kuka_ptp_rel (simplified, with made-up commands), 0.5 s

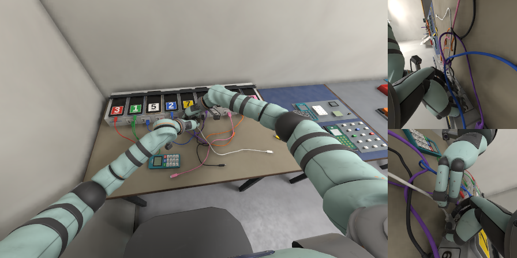R joints 67 35 -63 63 118 -55 -57, 597 -69 784, 22 8 -97, -1 100 7, 6, tips 15 25 90, 16 49 92, 6 38 53. L joints 43 14 -43 90 35 -53 -34, 555 -60 809, 75 0 -66, 1 100 0, 18, tips 14 -18 91, 14 -61 92, 5 -37 62. Torso joints 218. Base. Head -9 46. Camera 152 -13 1331, 57 -10 -82, -15 -99 2

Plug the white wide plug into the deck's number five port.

R: PTP_REL {A1 -0.20, A2 0.25, A3 -0.67, A4 0.70, A5 -2.07, A6 2.56, A7 2.54}
R: GRIP(0.0)
L: PTP_REL {A1 0.04, A2 -0.01, A3 -0.01, A4 -0.09, A5 0.03, A6 0.04, A7 -0.03}
L: GRIP(18.2)
